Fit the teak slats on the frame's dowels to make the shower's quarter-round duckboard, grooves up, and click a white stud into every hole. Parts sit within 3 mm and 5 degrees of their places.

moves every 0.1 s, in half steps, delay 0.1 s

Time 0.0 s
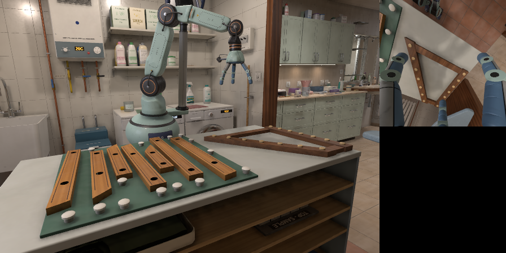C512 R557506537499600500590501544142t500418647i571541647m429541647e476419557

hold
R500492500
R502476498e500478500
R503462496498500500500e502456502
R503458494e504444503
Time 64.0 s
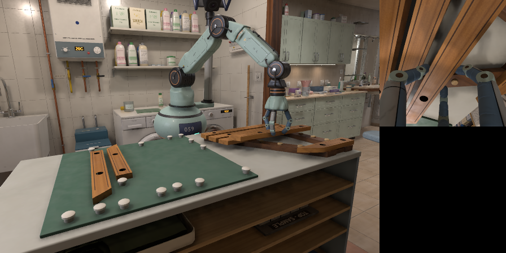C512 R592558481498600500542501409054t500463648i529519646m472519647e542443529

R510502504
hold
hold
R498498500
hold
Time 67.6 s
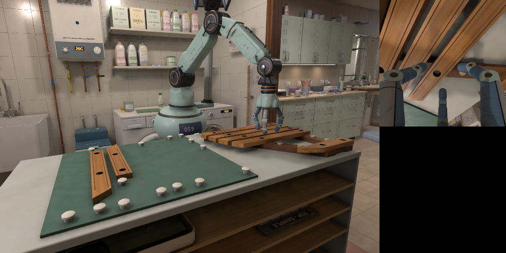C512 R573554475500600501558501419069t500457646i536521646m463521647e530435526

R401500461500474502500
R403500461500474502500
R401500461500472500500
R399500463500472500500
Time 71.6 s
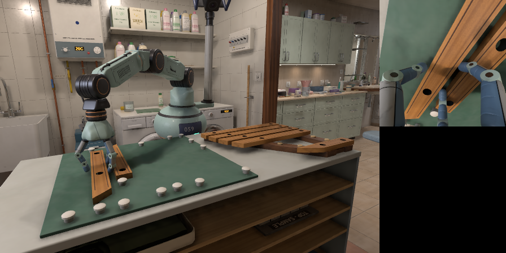C512 R427567418499600500591501542072t500456647i538521646m462522647e457480497

R500502500
Ri500502500
Rt500510500i501502500m509495500
Ri486494500
hold
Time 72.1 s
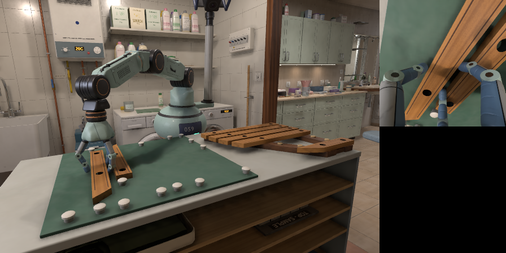C512 R427568418499600500591501542066t500460647i538521646m465520647e457480497

Rt500509499m508494499
Rt500513498m509492498
Rt500517497m510490498
Rt500520496m509487497
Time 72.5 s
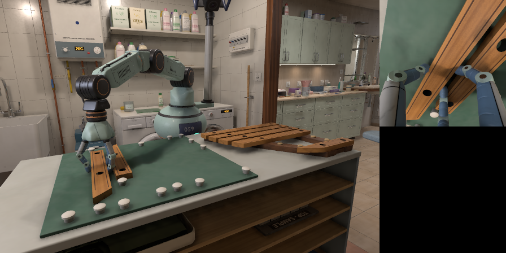C512 R427568418499600500591501542054t500463648i527520647m472520647e457480497

Rt500522494m507485496
Rt500523493m505482496
hold
hold
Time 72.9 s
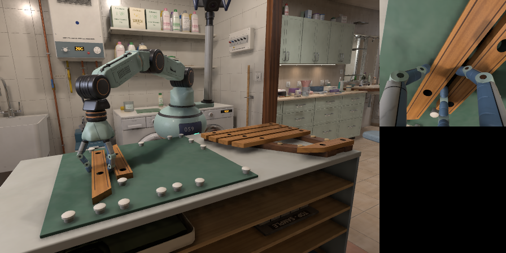C512 R427567418499600500591501542054t500465648i527522647m472520647e457480497

R500492500502500500500
R502478500
R506452501
R515432505498504500500
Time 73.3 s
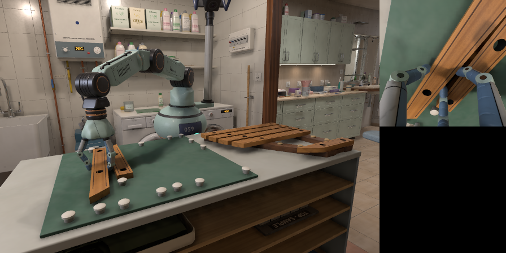C512 R427565418499600501591501542054t500465648i526523647m470519647e457480497

R546440514498512500500
R579462523500520500500
R601482529502524500500
R605494530500526500500
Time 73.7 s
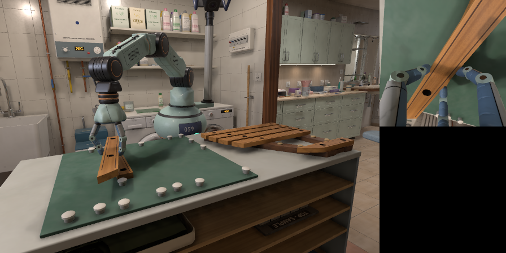C512 R439554422499600500595501532054t500465648i526523647m470519647e463463500

R605500530500526498500
R606500532500526498500
R604500532500526500500
R605500530500526500500
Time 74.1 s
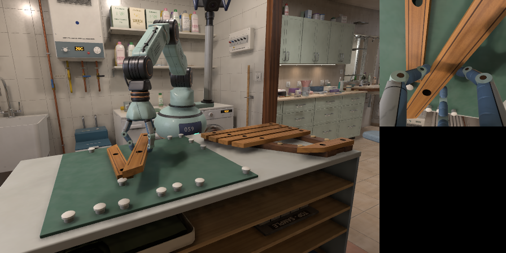C512 R465554430499600500599501510054t500465648i526523647m470519647e479447504

R605500530500526498500
R606500530500526498500
R604498532500526498500
R604500532500526498500
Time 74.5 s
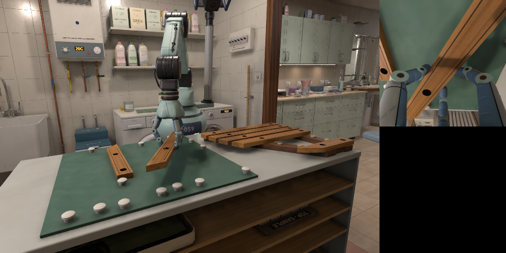C512 R485554435499600500600501493054t500465648i526523647m470519647e487443507

R605500530500528498500
R605500530502526500500
R605500530502526500500
R606500532500526498500
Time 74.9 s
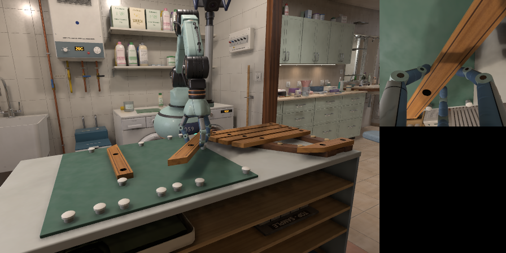C512 R508555442498600500596502473054t500465648i526523647m470519647e498439510

R604498532498526498500
R606498532500528498500
R606500532500528498500
R606502530500526498500
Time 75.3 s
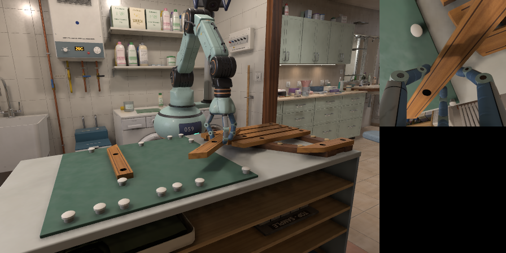C512 R531555449499600500589501454054t500465648i526523647m470519647e509438514

R606500532500526500500
R606500532500526500500
R606498532500526498500
R603500529500526498500
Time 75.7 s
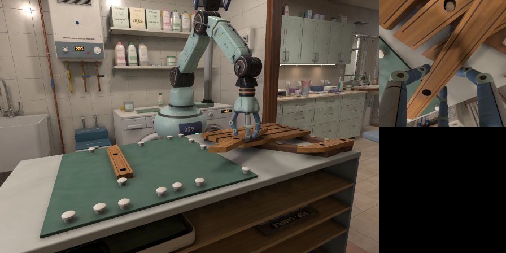C512 R557555457499600500577501436054t500465648i526523647m470519647e524440518

R605500530500528498500
R604500532500526498500
R606500532500526498500
R606500532500526500500
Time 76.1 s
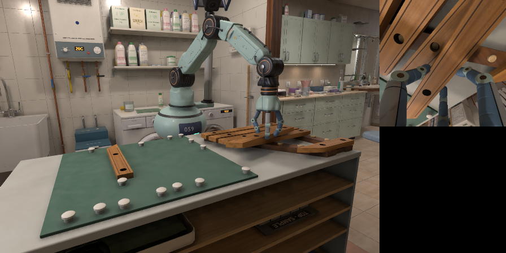C512 R580555463499600500562501421054t500465648i526523647m470519647e535445521

R603506529500526500500
R601512529500526498500
R579516523500520498500
R554514517500514498500
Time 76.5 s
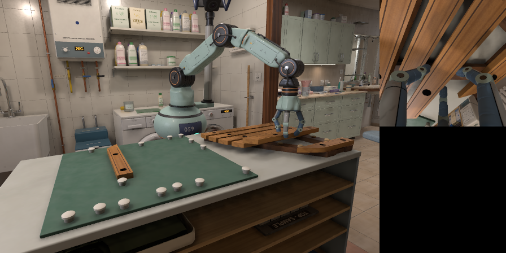C512 R598557469499600500548501412054t500465648i526523647m470519647e544452523

R527508509
R510502504
hold
hold
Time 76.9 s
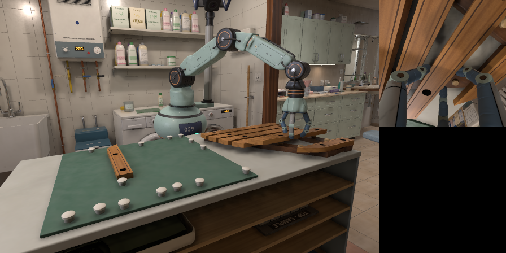C512 R604559470499600500544501410054t500465648i526523647m470519647e548456524

hold
R496498499500498500500
R496498499500494502500
R496498501502492502500
R498498502502494500500
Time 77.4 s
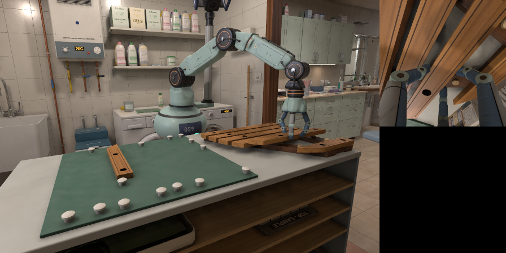C512 R603559470499600500547501412054t500465648i526523647m470519647e548456524

R498498502500496500500
hold
R500498500
hold
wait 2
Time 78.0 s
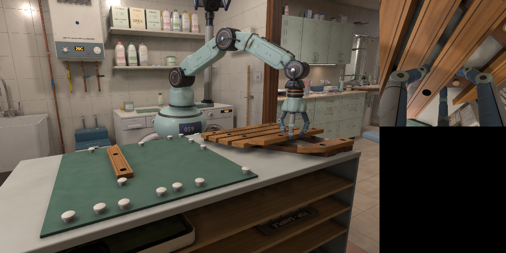C512 R603559471498600501549501413054t500465648i526523647m470519647e548456524

R500510500
R500522500502500500500
R500526500
R500520500
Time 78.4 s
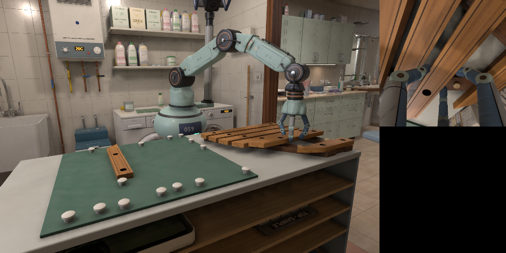C512 R603562471498600502549502413054t500465648i526523647m470519647e548458523

hold
R500502500
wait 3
R500502500t500501500i499496500m500499500
Rt500499500i500500501m501500500
Rt500498500i502501500m498501500
Rt500497500i504502500m496501500
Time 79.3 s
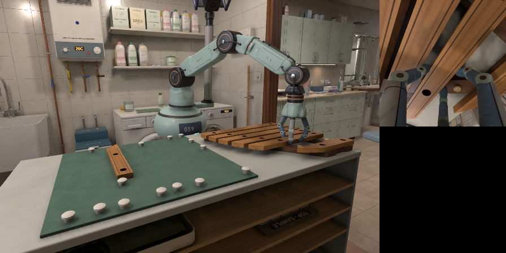C512 R603564470498600502549502413056t500463648i526524648m470520648e549459522

Rt500493499i510503499m492503499
Rt500493499i511500499m492502499
R500500502i507498499m496501499
Rt500494499i503496499m500499499
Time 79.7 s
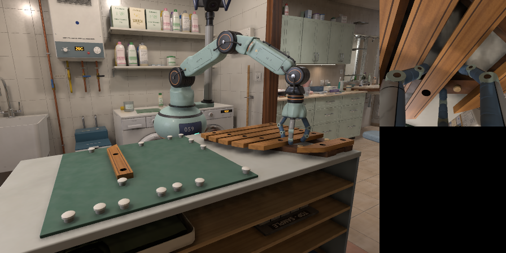C512 R603564470498600502549502413068t500461647i535525647m463523647e549460522

Rt500493500
Rt500493500i500497500m501499500
R497488504
R495466503500502502500t500493500i500497500
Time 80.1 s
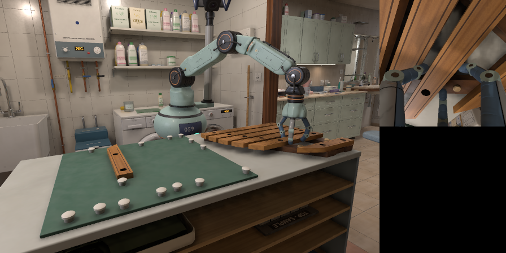C512 R603563470498600502549502413068t500459646i536523647m463522646e548459522

R476454498500506502500
R445456491500516500500t500498501
R416472482500522500500t500503501i500501500
R400486479500526500500t500504501i500501500
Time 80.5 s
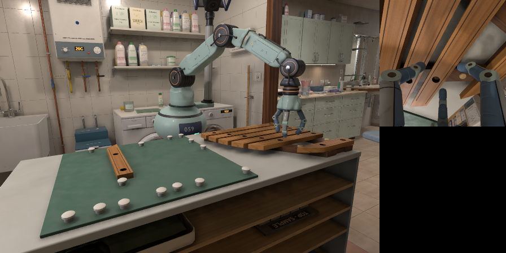C512 R592555469498600501540502408071t500454647i536520646m463521646e542449523

R396496478500528500500
R396498478500528500500t500502500
R398500479500528502500
R396500478500528502500
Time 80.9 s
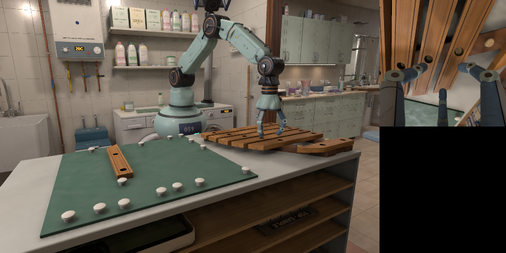C512 R572554465499600502522502402069t500458647i536521646m463521646e533442522

R396500480498528502500
R394498480498528502500
R396498478500528500500
R396500478500528500500
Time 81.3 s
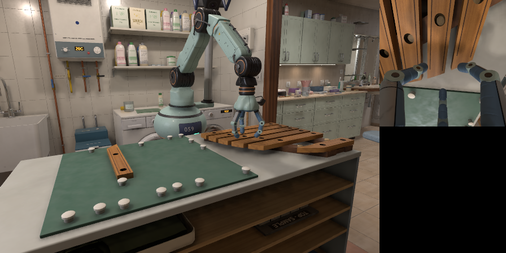C512 R550554460499600501501501400068t500458647i536521646m463521646e521436520

R396500480500528502500
R396498480500528502500
R398498479500526502500
R396500478500528502500
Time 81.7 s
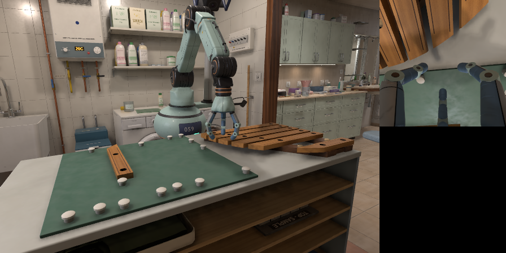C512 R527554456499600501480501402068t500458647i536521646m463521646e510433518

R398500481500528500500
R398498481498526500500
R394498480498528502500
R396500480500528502500
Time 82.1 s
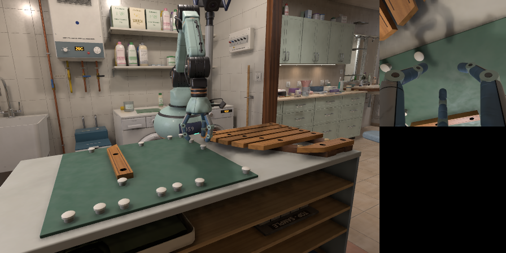C512 R502554451499600500457500409068t500458647i536521646m463521646e497433516

R394500478500528502500
R398500479500528502500
R394498478498528500500
R394498480498528500500
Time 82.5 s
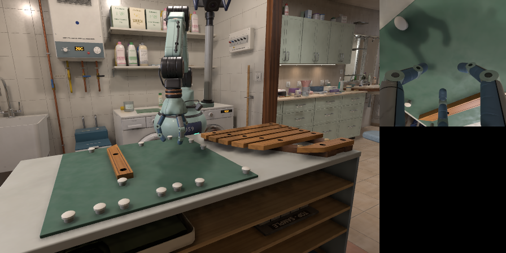C512 R479554446499600500439500421068t500458647i536521646m463521646e486435513

R398500481500528502500
R398500481500528502500
R396500480500526502500
R398498481498526500500
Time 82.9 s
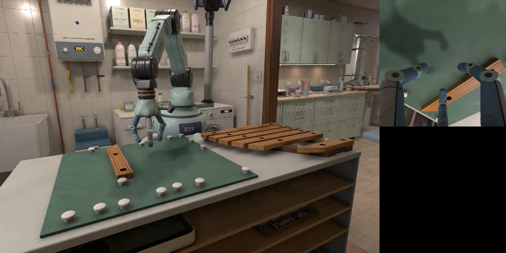C512 R459553443499600501425500433068t500458647i536521646m463521646e477438511

R398504481498528500500
R400510481500528502500
R412514481500522502500
R433514487500518500500
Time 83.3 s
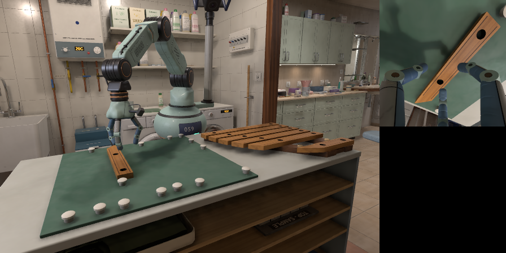C512 R435555438499600500413500451068t500458647i536521646m463521646e463448508

R459510493498512500500
R484504497
R498502500500500502500
hold
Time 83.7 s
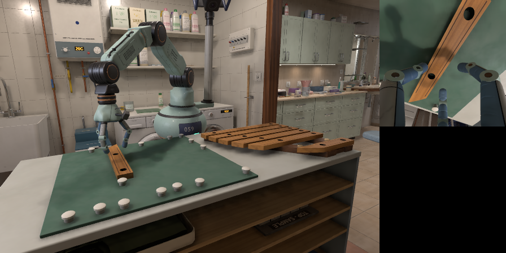C512 R430557437499600500410499456068t500458647i536521646m463521646e460451507

hold
hold
R504516499t500497500i503502500m498501500
R507532497
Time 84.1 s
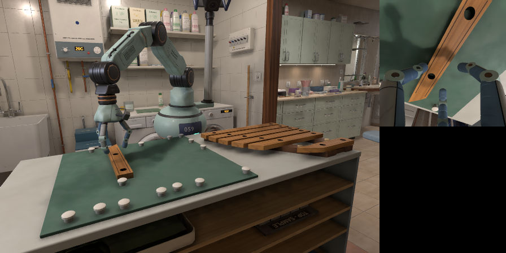C512 R430558437499600500410499456069t500458647i537521646m463522646e460451506

R506540499
R504538499
R502532500
R500524500
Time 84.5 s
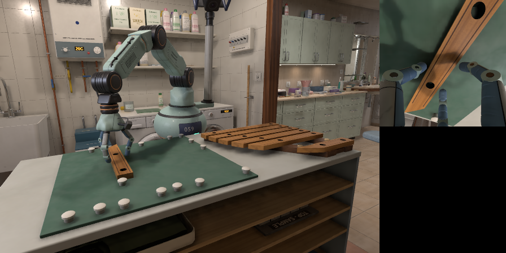C512 R431565437499600500410499456073t500455647i539523646m462522646e460455505

R500514500
hold
hold
R500500500502500500500
hold
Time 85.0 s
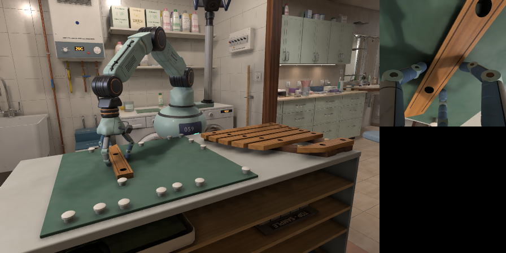C512 R431568437499600500410499456073t500455647i539523646m462522646e460456504

hold
Rt500510500i492495500m509495500
Rt500511500i490494500
Rm508495500
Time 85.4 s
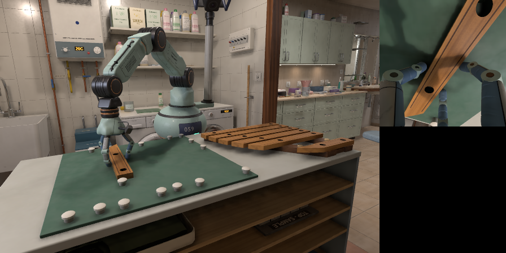C512 R431568437499600501410500456066t500460647i536521647m465521647e460457504

Rt500508499i492495500m507495500
Rt500512498i491493499m508492499
Rt500516497i490490499m509490499
Rt500520495i491489498m508488498
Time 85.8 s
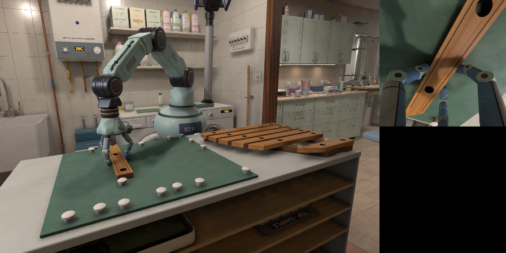C512 R431568437499600501410500456057t500462647i529519647m471519647e460457504

Rt500523493i493487497m506487497
Rt500526491i496486495m505485495
hold
hold
hold
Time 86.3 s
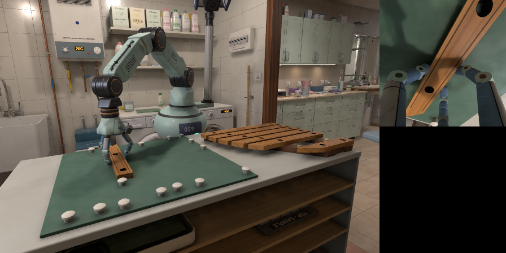C512 R431568437499600501410500456053t500463647i527519646m472519647e460457503

R500490500
R502476500
R506450501500498500500
R520434503500496500500
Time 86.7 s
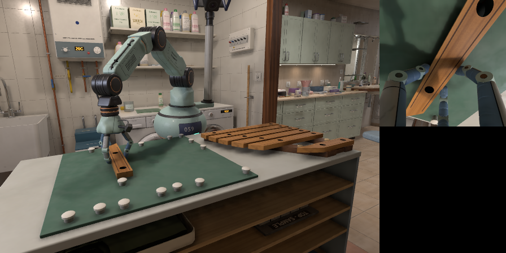C512 R431564437499600501410499456053t500463647i527519646m472519647e460454505

R552444507500488500500
R585464510500480500500
R604486511500474500500
R609496512500474500500
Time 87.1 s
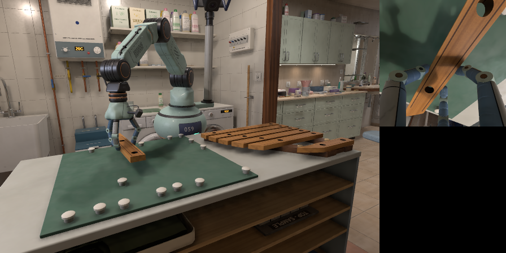C512 R441554438499600500415499448053t500463647i527519646m472519647e467446508

R611500515502474500500
R611500515502474498500
R609500512500474498500
R609500512500474498500
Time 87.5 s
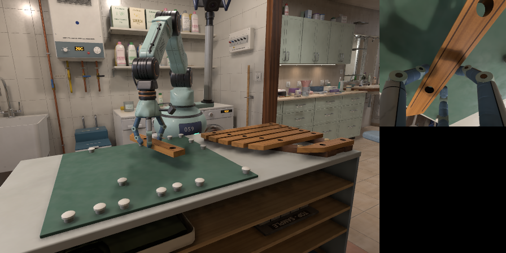C512 R468554441498600501428499430053t500463647i527519646m472519647e482438510

R609502514500472498500
R609500514500474500500
R611500513500474500500
R611500515502474498500
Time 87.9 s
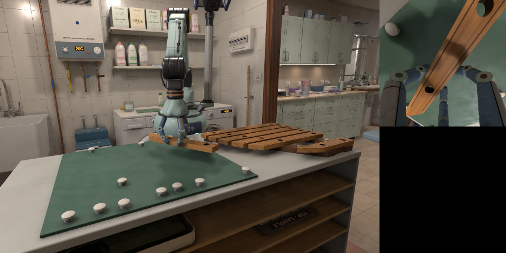C512 R492554444498600500444499417053t500463647i527519646m472519647e494436512

R611500513502472498500
R607500512500474498500
R607500514500474498500
R609500514500474498500
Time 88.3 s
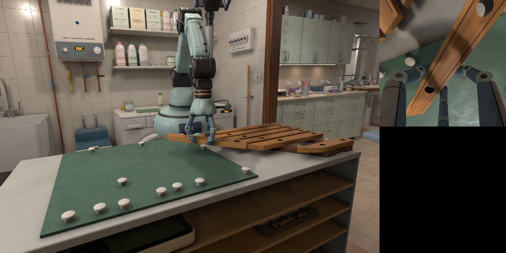C512 R513555447498600500459500409053t500463647i527519646m472519647e503437513

R611500515500474500500
R611500513500474500500
R611500515500472498500
R609498514500474498500
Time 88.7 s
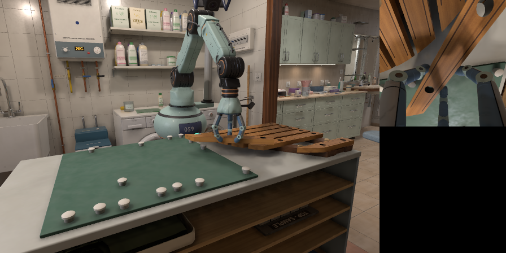C512 R538555450498600500478500402053t500463647i527519646m472519647e514439514

R611500513500474498500
R611500513500472498500
R611500515500472500500
R611500515500474500500
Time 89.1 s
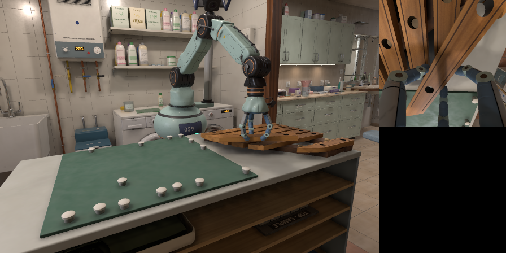C512 R565555453499600500502500400053t500463647i527519646m472519647e529446516

R609500514500474498500
R609500514500474498500
R609500512500474498500
R607502512500474498500
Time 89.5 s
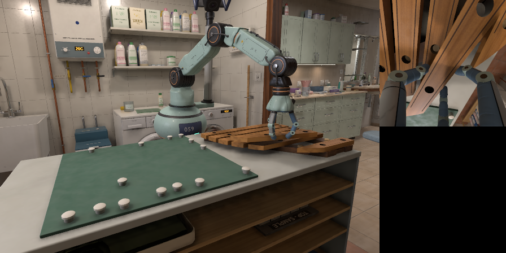C512 R589555456499600500521501402053t500463647i527519646m472519647e541457517

R609506514500474500500
R605512514500474500500
R585516510498480498500
R560516506498486498500
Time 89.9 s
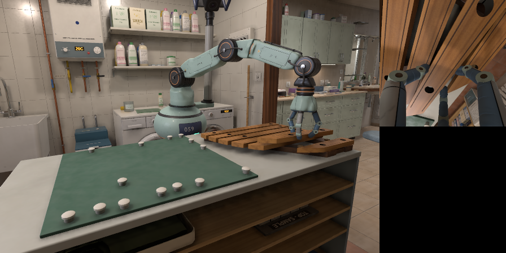C512 R611557459498600501540501408053t500463647i527519646m472519647e553478518

R528506503500492498500
hold
R502496498
hold
